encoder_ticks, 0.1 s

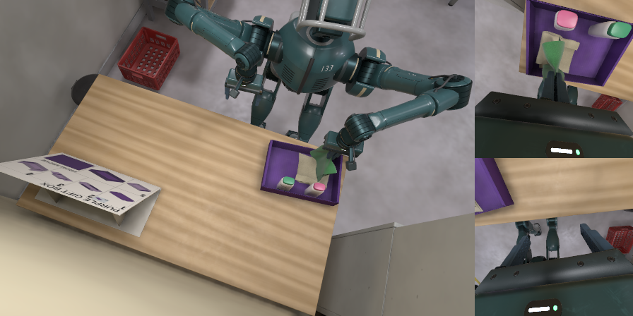R joints 147 53 -111 124 -51 92 61, 310 -193 1014, 5 1 -100, 9 -100 -1, 99. L joints 143 35 -123 103 -50 84 56, 414 162 1002, 1 0 -100, 5 -100 0, 3. Torso joints 249. Base. Camera 853 -87 1883, -34 -6 -94, -31 95 5
3721,2646,781,3463,1468,3092,2743,99,3672,2446,644,3220,1477,3001,2688,3,249,0,0,2048

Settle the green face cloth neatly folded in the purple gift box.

3721,2645,782,3462,1469,3093,2743,99,3667,2449,634,3228,1473,2986,2715,0,248,0,0,2048
